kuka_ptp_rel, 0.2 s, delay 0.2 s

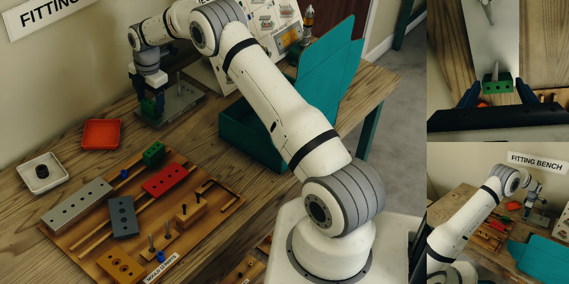R joints 41 63 64 1 53 78, 582 -457 910, 1 1 -100, -87 49 0, 69. Torso joints 611. Base. Camera 137 646 1913, 17 -69 -70, -97 -23 0

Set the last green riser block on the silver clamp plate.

PTP_REL {A1 -0.21, A2 -3.11, A3 1.45, A4 -0.33, A5 1.31, A6 -4.08}
GRIP(71.9)
